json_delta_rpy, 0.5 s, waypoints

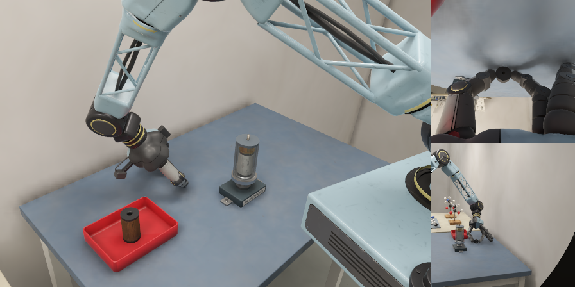R 579 289 827, 1 -58 -81, 100 3 0, 29, tips 0 -27 176, 30 117 163, 0 26 178, -30 118 162. Camera -181 629 1453, 73 -43 -53, -48 -87 5

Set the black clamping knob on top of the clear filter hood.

{"arm": {"position": {"x": 0.4, "y": -0.6, "z": 5.1}, "rotation": {"roll": 0.0, "pitch": 0.0, "yaw": -1.5}, "grip": 0.09, "thumb": {"thumb_x": 0.0, "thumb_y": 3.1, "thumb_z": -0.8}, "index": {"index_x": 0.0, "index_y": -0.2, "index_z": 0.7}, "middle": {"middle_x": 0.0, "middle_y": -5.2, "middle_z": -1.0}, "ring": {"ring_x": 0.0, "ring_y": -5.8, "ring_z": 4.2}}}
